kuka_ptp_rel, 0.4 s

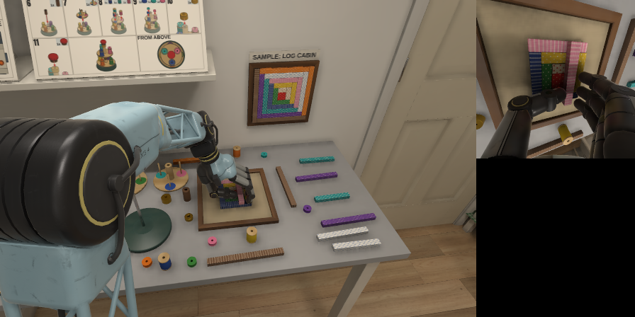R joints -18 16 -12 106 -20 55 87, 678 2 30, 12 -32 -94, 35 -87 34, 21, tips 0 7 164, 30 50 178, 0 51 179, -30 50 178. Torso joints 141. Camera 92 -165 679, 75 19 -63, 25 -97 1

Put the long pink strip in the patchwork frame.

PTP_REL {A1 0.06, A2 -0.88, A3 0.10, A4 -0.85, A5 0.18, A6 1.48, A7 -1.08}
GRIP(19.5)
SET_thumb({thumb_x 0.0, thumb_y 0.8, thumb_z -1.0})
SET_middle({middle_x 0.0, middle_y -0.3, middle_z -1.0})
